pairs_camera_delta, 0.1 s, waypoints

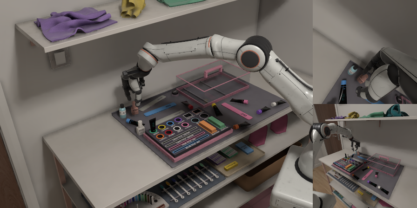R -106 -19 1606, 5 86 51, -57 -40 72, 29, tips 21 32 177, 22 101 178, 8 62 106, -14 57 93, -30 55 84. Base. Camera 931, -5 -85 -52

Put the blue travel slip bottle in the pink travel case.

position x=-34 y=-9 z=+14 rotation rx=+1.3 ry=+9.8 rz=+5.7 grip=-1 thumb thumb_x=+0 thumb_y=+0 thumb_z=+0 index index_x=+0 index_y=+0 index_z=+0 middle middle_x=+0 middle_y=+0 middle_z=+0 ring ring_x=+0 ring_y=+0 ring_z=+0 little little_x=+0 little_y=+0 little_z=+0 | base forward=+0 left=+0 turn_left=+0.0
